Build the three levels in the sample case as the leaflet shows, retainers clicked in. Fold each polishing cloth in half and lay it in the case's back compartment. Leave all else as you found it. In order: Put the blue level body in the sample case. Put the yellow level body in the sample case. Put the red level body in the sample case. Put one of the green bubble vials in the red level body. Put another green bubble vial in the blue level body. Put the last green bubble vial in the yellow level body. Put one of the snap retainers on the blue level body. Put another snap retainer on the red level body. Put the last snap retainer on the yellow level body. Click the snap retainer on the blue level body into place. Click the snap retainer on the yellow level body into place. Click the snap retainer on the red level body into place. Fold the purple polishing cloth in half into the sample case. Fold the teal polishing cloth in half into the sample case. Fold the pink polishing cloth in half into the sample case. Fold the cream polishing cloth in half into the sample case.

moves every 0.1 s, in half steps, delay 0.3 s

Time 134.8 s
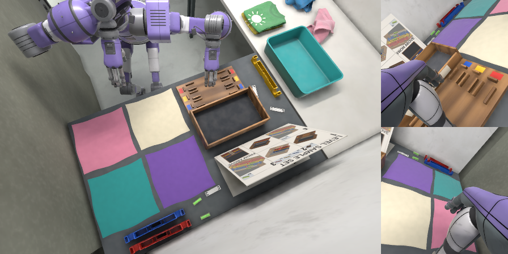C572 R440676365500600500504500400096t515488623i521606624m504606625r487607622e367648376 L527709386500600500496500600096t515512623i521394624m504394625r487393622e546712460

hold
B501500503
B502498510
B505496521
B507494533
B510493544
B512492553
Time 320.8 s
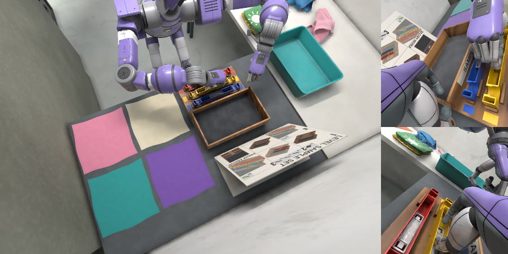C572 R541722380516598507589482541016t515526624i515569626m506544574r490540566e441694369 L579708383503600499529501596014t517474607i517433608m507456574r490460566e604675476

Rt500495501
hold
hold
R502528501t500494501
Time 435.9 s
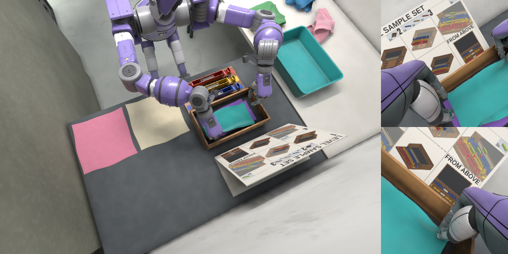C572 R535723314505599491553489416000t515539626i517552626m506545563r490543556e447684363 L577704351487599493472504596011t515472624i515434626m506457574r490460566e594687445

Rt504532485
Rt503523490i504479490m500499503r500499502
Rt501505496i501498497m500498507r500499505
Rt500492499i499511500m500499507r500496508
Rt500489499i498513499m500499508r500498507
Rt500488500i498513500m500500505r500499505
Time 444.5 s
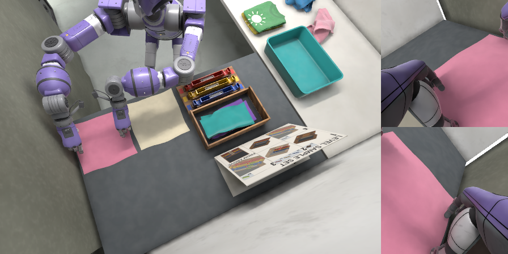C572 R382729303476597490541501409041t515508624i515585625m507543574r490540566e362690399 L429729323486599497472499596041t515492624i515414626m506457574r490460566e500687374

R500508500 L500508500
hold
hold
R500502500
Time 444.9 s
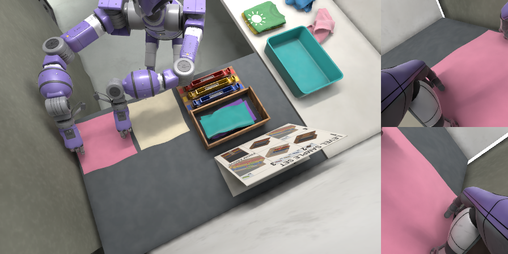C572 R382732303476597490541501409041t515508624i515585625m507543574r490540566e362691399 L428732323486599497472499596041t515492624i515415626m506457574r490460566e500689374

hold
Li500501499
hold
L500502500
Ri499501500
Rt500505500i500497500 Lt500497500i500504500
Rt500506500i500494500 Lt500495500i500506501
R498502499 Li500506501
Rt500504500i500494500 Li500506500
Rt500503500i500495500 Lt500496500i500505500
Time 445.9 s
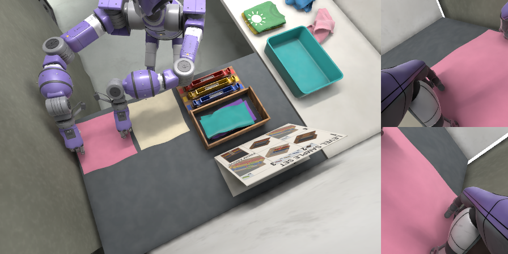C572 R382732303476597490541501409039t515510624i515585625m507543574r490540566e361692399 L429732323486599497472499596040t515492624i515416625m506457574r490460566e500689374

Rt500503500i500495500
Rt500503500i500495500 Lt500496500i500505500
Rt501504500i501495500 Lt500496500
Ri501495500 Lt500496500
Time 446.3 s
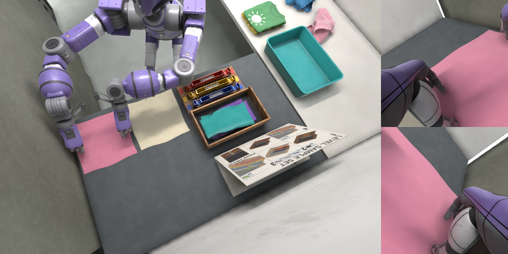C572 R382732303476597490541501409031t515516624i514579625m507543574r490540566e361692399 L429732323486599497472499596033t515486624i515419625m506457574r490460566e500689374

Rt501504500i501495500 Lt500496500i500505500
Rt500504500 Lt500496500i500505500
Ri501495500 Lt500496500i500505500
Rt500504500 Lt500496500i500506500
Rt500504500i500495500 Lt500496500
Rt500504500i500495500 Lt500496500i500506500
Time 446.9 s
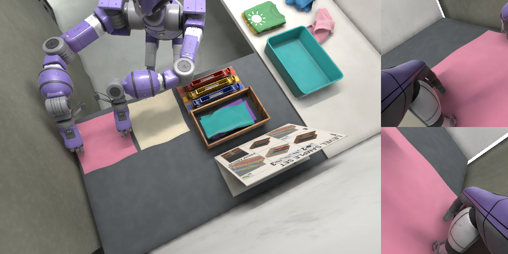C572 R382732303476597490541501409025t515520624i515577625m507543574r490540566e361692399 L429732323486599497472499596027t515482624i515422626m506457574r490460566e500689374

Rt500504500i500495500 Lt500496500i500507500
Rt500504500i501494500 Lt500496500
Rt500504500i501493500 Lt500496500i500508499
Rt500504500 Lt500496500i500503499
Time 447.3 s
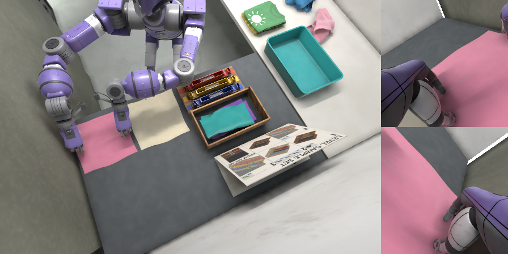C572 R382732303476597490541501409021t515524624i514575626m507543574r490540566e361692399 L429731323486599497472499596023t515478625i515423626m506457574r490460566e500689374

Rt500504500i501492499 Lt500496500
Rt500504500i501492499 Lt500495500
Rt500504500i500492499 Lt500495500
Rt500504500 Lt500495500
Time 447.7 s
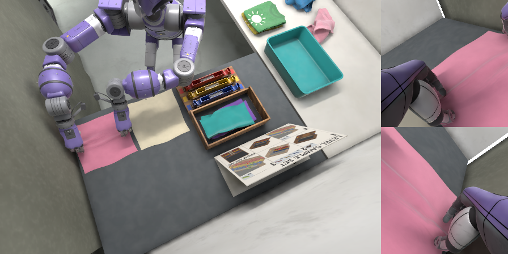C572 R382732303476597490541500409015t515528624i515573626m507543574r490540566e361692399 L429731323486599497472499596017t515474625i515426626m506457574r490460566e500689374

Rt500504500i500494500 Lt500494499
Rt500505500i501495500 Lt500493499
Rt500505500i501495500 Lt500493499
Rt500506500i501494500
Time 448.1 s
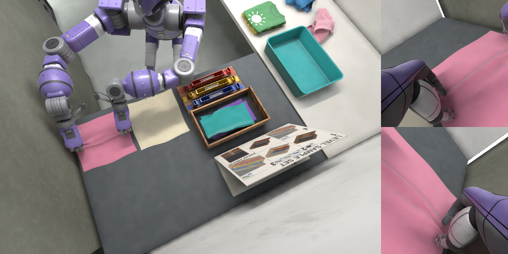C572 R382732303476597490541501409009t515531625i515566625m507543574r490540566e361692400 L428731323486599497472499596015t515472625i515426625m506457574r490460566e500689374

Rt500506500i501494500 Lt501493498i501506499r500500499
Rt500506500i501493500 Lt501483494i502517496m501500498r500500497
Rt500506499i501491499 Lt502475490i503526493m501500497
Rt500507499i501491499 Lt502477489i503523492m500500497r500500497
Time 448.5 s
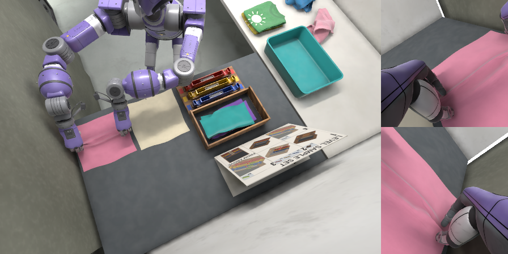C572 R382732303476597490541501409002t515536625i515563626m507543574r490540566e361691399 L428731323486599497472499596012t515468625i515426625m506457574r490460566e500689374

R499506502i501490498 Lt502484493i502516495m500500497r500500497
Rt500504500i502490498 Lt502483492i503516494m500500497r500500497
Rt500504500i502490498 Lm500500497r500500497
Ri501493498 Lt502481492i503518493m500500497r500500497
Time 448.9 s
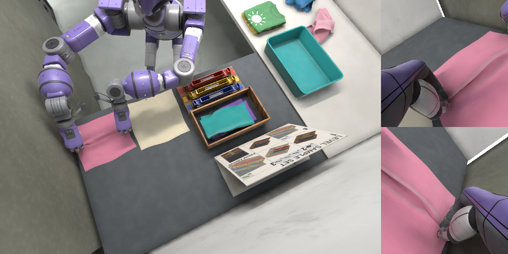C572 R382731303476597490541500409000t515543624i516558627m507543574r490540566e361691399 L429732323486599497472499596000t516455621i516440622m506457571r490460563e500689374

Rt501512496i503482494m500500498r500500499 Lm500500497
Rt503523490i505472488m500500497r500500497 Lt502481491m500500497r500499497
Rt504532485i507465483m500500497 Lt503481491i504520492m500500497
Rt504531485m500500497r500500497 Lt503480491m500499498
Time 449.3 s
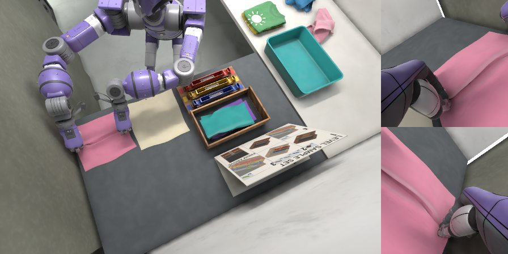C572 R382731303476597490541501409000t515544625i516556627m507544574r490540566e361691399 L429732323486599497472499596000t516454621i517440623m507457568r490460560e500689374

Ri506469484m500500497r500500497 Lm500499498r500499499
Rt508530486i506470484m500500497 Li501521491m500499499
Rm500500497r500500497 Lt501481490m500499499r500498499
Ri505474485m500500497r500501497 Lt501480490i502522491
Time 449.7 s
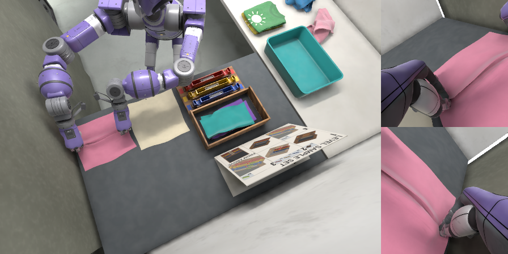C572 R382732303476597490541501409000t510546624i517551625m506544571r490540563e362691399 L428732323486599497472499596000t517454622i518440624m507457564r490459557e500689374

Rt509520493i503485492m500500497
Rt509521492i503484491m500500497r500501497
Rt510524490i504482489m500500497
Rt510523490i503483490m500500497r500501498 Li504523490
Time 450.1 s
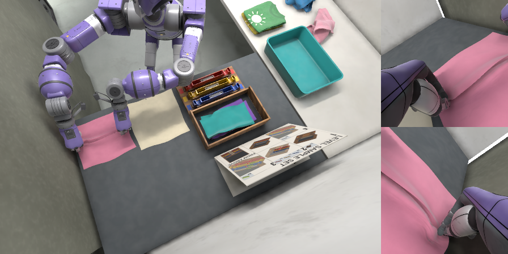C572 R382732303476597490541501409000t508550623i518542622m506546569r490541559e361692399 L428731323486599497472499596000t515453622i516439624m507455563r490457556e500689374

Rt510519492i503487493m500500497r500501499
Rt510521491i503485492r500501499
Rt510522490i504483490r500501499 Lt501479489
Rt510524488i504479487
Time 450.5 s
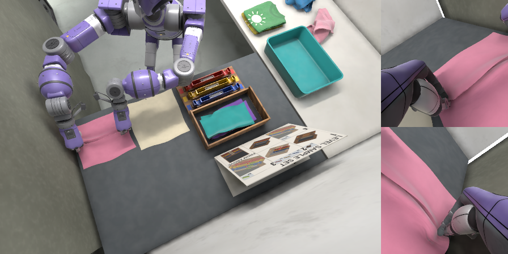C572 R382732303476597490541501409000t508550623i519541622m506548569r490542557e361692399 L428731323486599497472499596000t516453622i517439624m507455563r490457556e500689374

hold
Rt510524489i504481488
hold
hold
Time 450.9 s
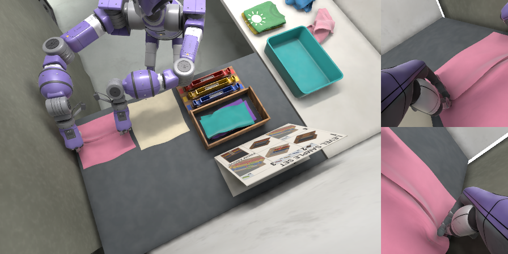C572 R382732303476597490541501409000t508552622i519539621m506549567r490543555e361692399 L428732323486599497472499596000t518453622i520439624m507455563r490457556e500689374

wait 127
R500496500 L500498500
R500492500e500488500 L500494500
R500488500 L500490500
R500488500 L500488500
R500490500 L500490500
R500490500 L500490500
R500488500 L500490500
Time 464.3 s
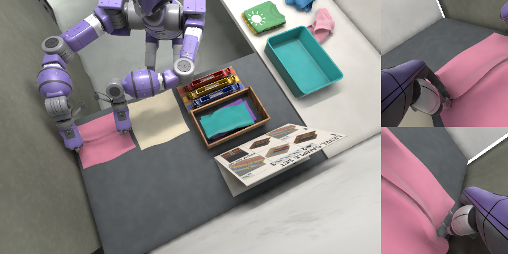C572 R382730303476597490541501409000t508552622i519539621m506549567r490543555e361690399 L429730323486599497472499596000t518453622i520439624m507455563r490457556e500688374

R500488500t507493502i498512505m500498499r500500501 L500490500
Rt507490502i498513505m500496501r500498505 L500494500
Rt507490501m500495503r500498507
Rt507492501i500508503m500497504r500498507
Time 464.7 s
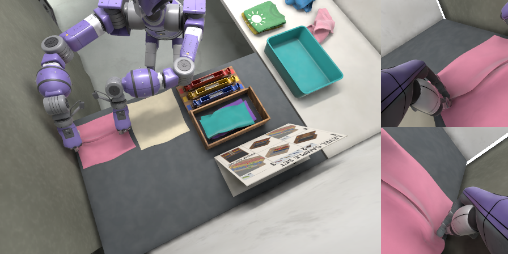C572 R382728303476597490541501409000t508552622i519539621m506549567r490543555e362689399 L428728323486599497472499596000t518453622i520439624m507455563r490457556e499687374

Rm500499504r500499505
Rt506496502i500507503m500500503r500499503
Rt505497501i500507502
Rm501500500
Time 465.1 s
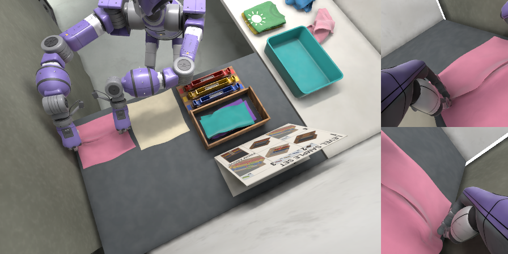C572 R382728303476597490541501409000t508548621i518544623m506544570r490541562e362689399 L428728323486599497472499596000t518453622i520439624m507455563r490457556e499687374

Ri501507502m500500499r500500499
Ri501507502
Rt504498501m500500498r500501498
Rm500500498r500501498
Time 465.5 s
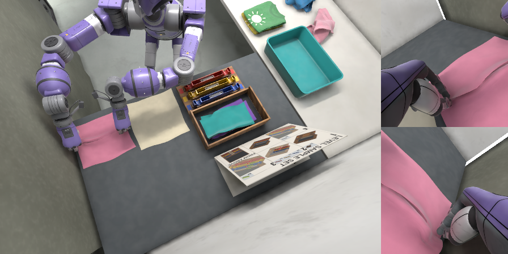C572 R382728303476597490541501409000t509547621i520542623m506544572r490540564e362689399 L428728323486599497472499596000t518453622i520439624m507455563r490457556e499687374

Ri501507503m500500498
Rm500500498r500500499
Rt503498501r500500499
hold
Ri501505502
R502498501t503496501i502505502
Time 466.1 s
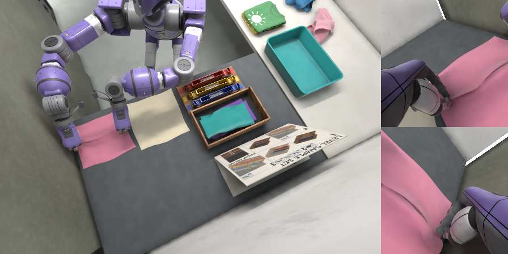C572 R382728303476597490541501409000t509547620i520545624m506544569r490541562e362689399 L428728323486599497472499596000t518453622i520439624m507455563r490457556e499687374

R504496500502500496500t502489502i501510503m500500502r500500501
R508494501502502494500t502480502i500519504m500500504r500499504
R513492501504502491500t501478502i498522503m500500505r500499505
R518492503505504489500t501485501i498518501
R523494503506504487500
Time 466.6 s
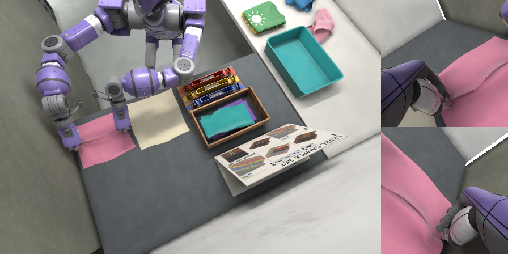C572 R383727303478597491541501409000t511538622i521553626m506544571r490541563e362689399 L429728323486599497472499596000t518453622i520439624m507455563r490457556e499687374

R524496504504504485500t502498501i499504498
R524500506504504485500t502500501i498502499
R517504505505504489500i498500499
Rt501501500i498500499
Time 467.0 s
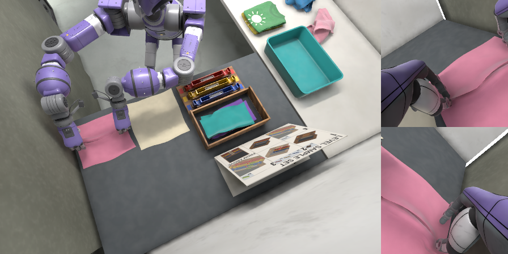C572 R387726304485599495539501408018t512524623i519569628m506544574r490540566e363688398 L429728323486599497472499596000t518453622i520439624m507455563r490457556e499687374

Rt501501500i498499499
R500500500
hold
Rt501501501i499499500
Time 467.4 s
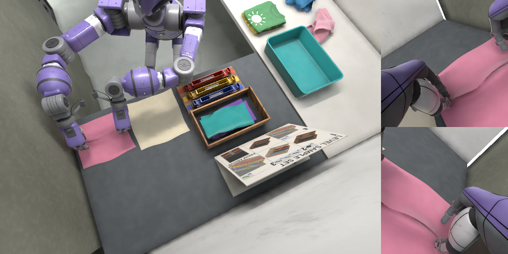C572 R390726305492600497537501407017t514524624i516569626m506544574r490540566e363689398 L428728323486599497472499596000t518453622i520439624m507455563r490457556e499687374

hold
Rt501503500i499496499
R500502500i500495499
R502506501498500499500t501511498i501487497m500500498r500500498
R502512501t500501500i500499500m500500501r500500499
R501514503498500499500t501510498i501492498m500500499r500500499
R501516503498500499500t500497501i499506501m500500501r500500501
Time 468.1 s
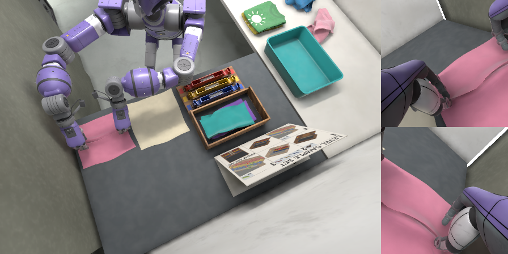C572 R390726304492600497537501407013t515527624i515566625m506544574r490540566e363689398 L428728323486599497472499596000t518453622i520439624m507455563r490457556e499687374

R502516501
R500514500498500499500
R500512500
R500508500
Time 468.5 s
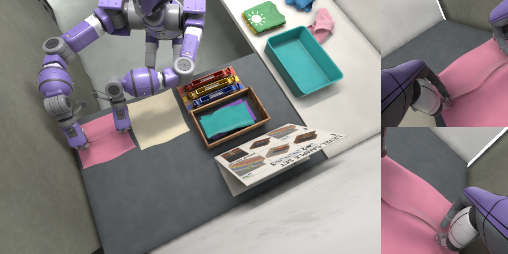C572 R390729305492600496537499407002t516534623i516559624m506544573r490540565e362691399 L428728323486599497472499596000t518453622i520439624m507455563r490457556e499687374

R500506500
hold
R500502500
hold
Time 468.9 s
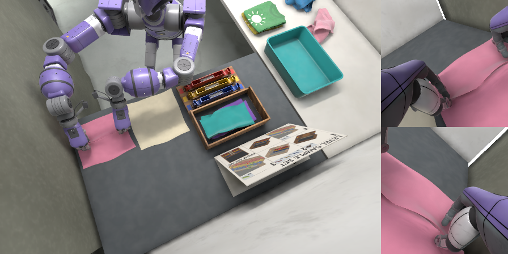C572 R390732305492600495537498407010t515529624i515565625m506544574r490540566e362692399 L428728323486599497472499596000t518453622i520439624m507455563r490457556e499687374

Rt500499500
Rt500505500i500497500
hold
Ri500497500
Rt500506500i500496501
Rt500506499
Rt500507499i500495500
Rt500507499i501493499
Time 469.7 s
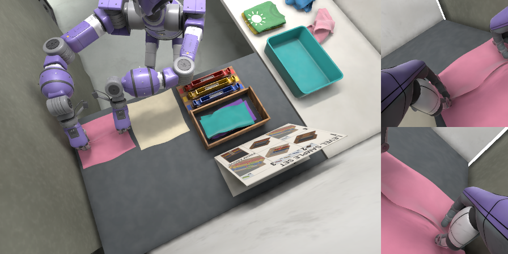C572 R390732305492600495537498407007t515531625i515562625m506544574r490540566e362692399 L428728323486599497472499596000t518453622i520439624m507455563r490457556e499687374

Ri501493500
Rt501506500
Rt501506500i501494499
Rt500507499i501493498
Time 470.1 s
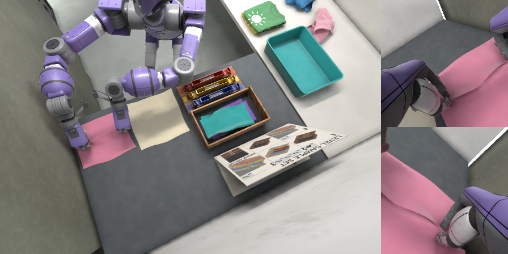C572 R390732305492600495537498407000t515535625i516556626m506544574r490540566e362692399 L428728323486599497472499596000t518453622i520439624m507455563r490457556e499687374

Rt501507498
Rt502516495i503485495m500500498r500500498
Rt503524490i504477490m500500497r500500497
Rt503527489i504474488m500500497
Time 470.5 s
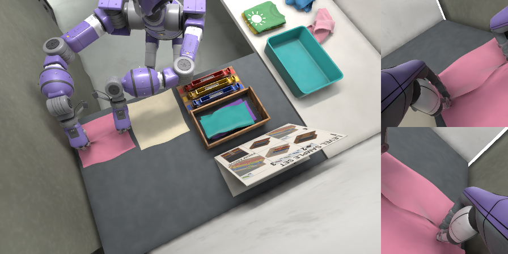C572 R390731305492600495537498407000t514537626i516553626m506544574r490540566e362692399 L429728323486599497472499596000t518453622i520439624m507455563r490457556e499687374

Rm500500497r500500497
Rm500500497r500500497
Ri504475488m500500497
Rm500500497r500500497
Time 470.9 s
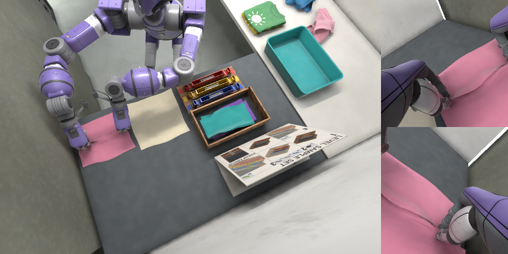C572 R390731305492600495537498407000t515537625i517552626m506544571r490540563e362692399 L429728323486599497472499596000t518453622i520439624m507455563r490457556e499687374

Rm500500497
Rt503527489m500500497r500501497
Rm500500497
Rm500500497r500501498
Rm500501498r500501498
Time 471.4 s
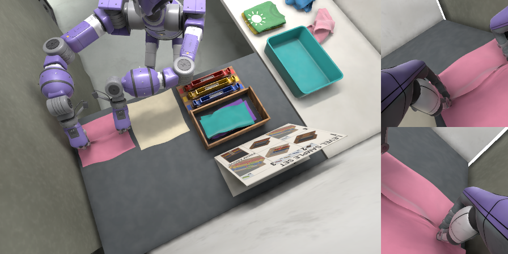C572 R391731305492600495537498407000t514537625i517552626m506544566r490540559e362692399 L429728323486599497472499596000t518453622i520439624m507455563r490457556e499687374

R499498497r500501499
R499494497m500501499r500502499
R501490498
R500488500
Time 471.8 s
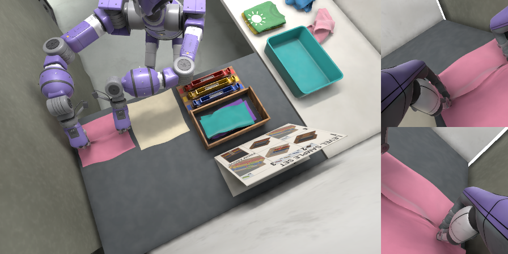C572 R391731305492600495537498407000t514538625i517552626m506544563r490541557e362692399 L429728323486599497472499596000t518453622i520439624m507455563r490457556e499687374

R500488500
R500490500
R500490500
R500490500
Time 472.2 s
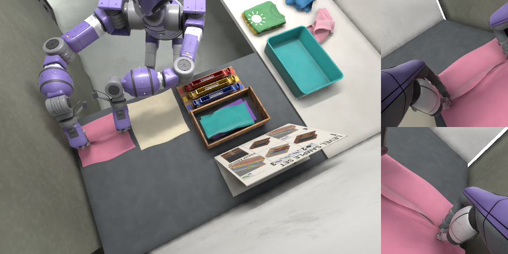C572 R390730305492600495537498407000t514538625i517552626m506545562r490543556e362691399 L429728323486599497472499596000t518453622i520439624m507455563r490457556e499687374

hold
hold
hold
R500494500 L500494500
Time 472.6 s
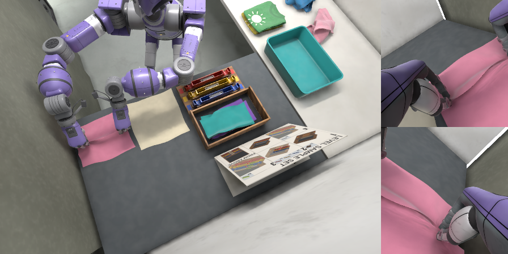C572 R390728305492600495537498407000t514538625i517552626m506545562r490543556e362691399 L428728323486599497472499596000t518453622i520439624m507455563r490457556e499687374

R500486500 L500486500
R500478500 L500476500
R500472500 L500472500e497470503
R500466500 L500466500e496456505
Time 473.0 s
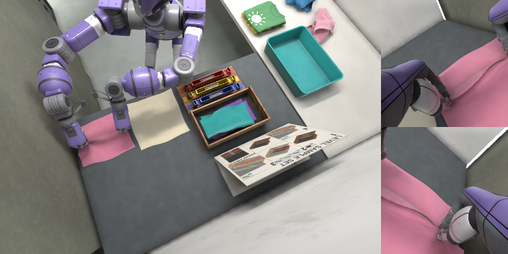C572 R390727305492600495537498407000t514538625i517552626m506545562r490543556e362691399 L429727323486599497472499596000t518453622i520439624m507455563r490457556e499687374

R502462501 L500462500e498462506
R502462501 L500462500
R500462500 L500462500
R498464499 L500462500
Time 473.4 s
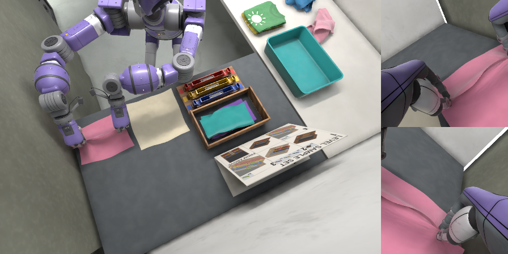C572 R390720305492600495537498407000t514538625i517552626m506545562r490543556e363687398 L428720323486599497472499596000t518453622i520439624m507455563r490457556e499680375

R499468502 L500466500
R500476500 L500476500
R500480500 L500482500
L500490500
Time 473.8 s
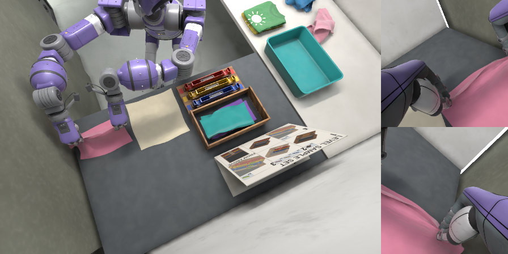C572 R390712305492600495537498407000t514538625i517552626m506545562r490543556e364684398 L428712323486599497472499596000t518453622i520439624m507455563r490457556e498676376

R500496500
hold
hold
hold
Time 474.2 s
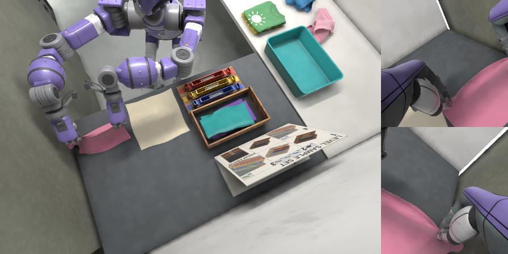C572 R390710305492600495537498407000t514538625i517552626m506545562r490543556e365683397 L428710323486599497472499596000t518453622i520439624m507455563r490457556e498675376

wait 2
L500498500
R500492500e502488501 L500492500e500488500
R502482501500496500500 L501482503499500502500e503478503
R504468500502494501500 L503472503498500506500
R504462500501492503500 L505464504498500506500e511474505
R507454499501492503500 L506458502498500506500e508470506
R508450501501492503500 L507450505498500506500e511478505
